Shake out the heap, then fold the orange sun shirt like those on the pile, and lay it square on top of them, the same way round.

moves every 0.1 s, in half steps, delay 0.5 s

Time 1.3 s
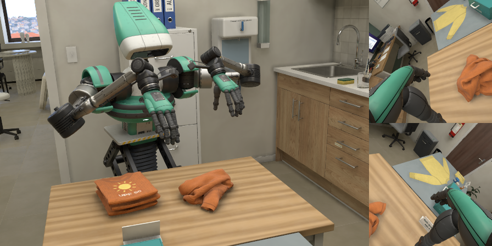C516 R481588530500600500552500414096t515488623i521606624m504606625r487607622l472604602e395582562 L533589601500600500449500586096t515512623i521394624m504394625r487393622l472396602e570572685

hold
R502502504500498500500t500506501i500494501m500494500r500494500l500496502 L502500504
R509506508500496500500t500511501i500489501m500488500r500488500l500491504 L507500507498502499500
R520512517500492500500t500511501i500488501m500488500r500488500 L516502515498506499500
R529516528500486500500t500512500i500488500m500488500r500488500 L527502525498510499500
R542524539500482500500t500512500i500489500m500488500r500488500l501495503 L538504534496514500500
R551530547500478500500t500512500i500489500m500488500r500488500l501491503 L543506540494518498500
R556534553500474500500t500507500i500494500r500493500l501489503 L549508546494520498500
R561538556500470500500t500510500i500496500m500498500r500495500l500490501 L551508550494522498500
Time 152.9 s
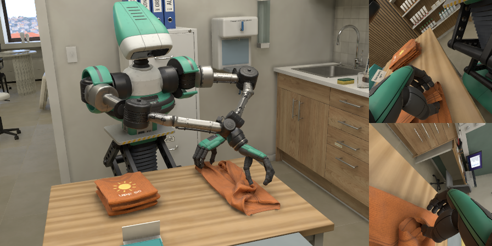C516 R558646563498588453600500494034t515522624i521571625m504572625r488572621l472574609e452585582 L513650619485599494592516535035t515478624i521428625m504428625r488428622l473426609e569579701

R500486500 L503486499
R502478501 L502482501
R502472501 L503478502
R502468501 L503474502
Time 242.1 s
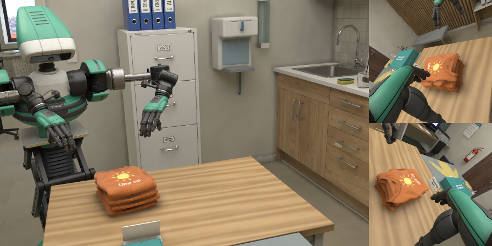C516 R385604565511599492581487443096t515488623i521605624m504607625r487607621l472605602e275568568 L462604604495599489543512589096t515512623i521394624m504394625r487394622l472396602e466571711

R487494501 L499494509500496500500
R496498500 L500498504
hold
hold
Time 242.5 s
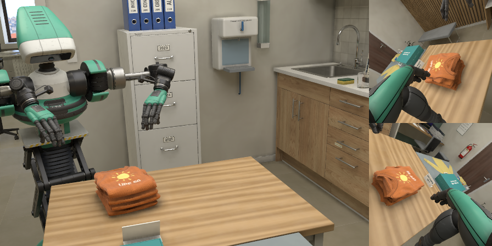C516 R378601566511599492578486439096t515488623i521605624m504607625r487607621l472605602e270567570 L462601610495599487535514593096t515512623i521394624m504394625r487394622l472396602e463570718

hold
hold
hold
hold
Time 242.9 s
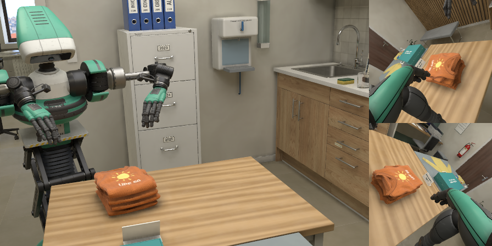C516 R376600566511599491577486438096t515488623i521605624m504607625r487607621l472605602e267567571 L462600612496599487532514594096t515512623i521394624m504394625r487394622l472396602e462570721

hold
hold
hold
hold
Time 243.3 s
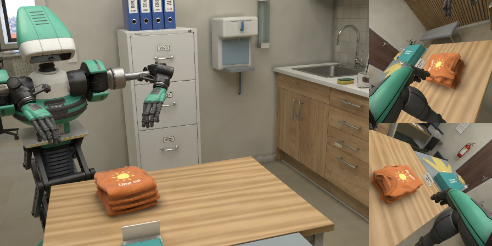C516 R376600566511599491577486438096t515488623i521605624m504607625r487607621l472605602e267567571 L462600612496599487532514594096t515512623i521394624m504394625r487394622l472396602e462570721

hold
hold
hold
hold
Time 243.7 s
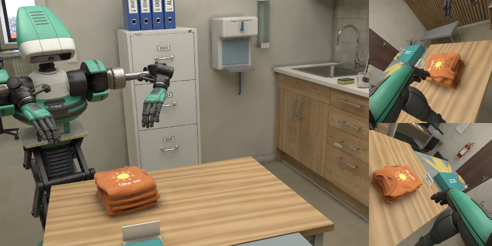C516 R376600566511599491577486438096t515488623i521605624m504607625r487607621l472605602e267567571 L462600612496599487532514594096t515512623i521394624m504394625r487394622l472396602e462570721

done
